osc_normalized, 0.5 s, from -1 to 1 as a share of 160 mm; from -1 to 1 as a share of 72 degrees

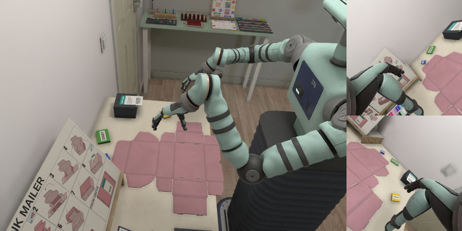R 446 -257 200, 0 4 -100, 100 -1 0, 81, tips 13 -10 103, 18 89 104, 3 90 105. L 543 129 312, 0 0 -100, -100 0 0, 81, tips 13 10 103, 18 -89 104, 3 -90 105. Base. Camera 540 779 907, 0 -77 -64, -100 -4 6

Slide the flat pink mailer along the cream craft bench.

[0.149, 0.226, -0.704, -0.021, 0.055, 0.010, -1.00, 0.000, 0.000, 0.000, 0.000, 0.000, 0.000, 0.000, 0.000, 0.000, 0.001, 0.003, -0.001, 0.000, 0.000, 0.000, -1.00, 0.000, 0.000, 0.000, 0.000, 0.000, 0.000, 0.000, 0.000, 0.000, 0.000, 0.000, 0.000]
